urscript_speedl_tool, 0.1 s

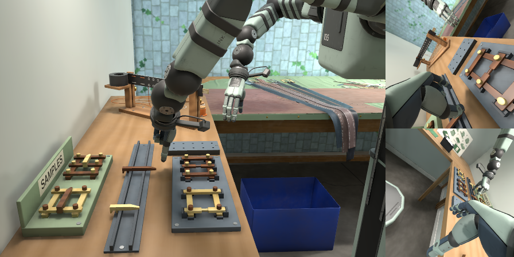R 144 331 1063, 1 100 0, -38 1 -92, 81, tips 13 -10 103, 18 89 104, 3 90 105, -11 90 102. L -68 341 779, -16 98 6, 5 7 -100, 26, tips 13 -14 104, 13 -69 105, 5 -37 62, -8 -33 56. Base. Camera 399, 0 34 94, 100 -1 0

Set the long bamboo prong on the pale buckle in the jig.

speedl(in_tool([0.000, 0.000, 0.000, 0.00, 0.00, 0.00]), a=5) # right
rq_move(0) # right
set_thumb([0.000, 0.000, 0.000]) # right
set_index([0.000, 0.000, 0.000]) # right
set_middle([0.000, 0.000, 0.000]) # right
set_ring([0.000, 0.000, 0.000]) # right
speedl(in_tool([-0.151, 0.026, 0.059, -0.12, -0.08, 0.00]), a=5) # left
rq_move(200) # left
set_thumb([0.000, 0.017, 0.000]) # left
set_index([0.000, 0.000, 0.000]) # left
set_middle([0.000, 0.000, 0.000]) # left
set_ring([0.000, 0.000, 0.000]) # left
set_base([0.000, 0.000, 0.00])
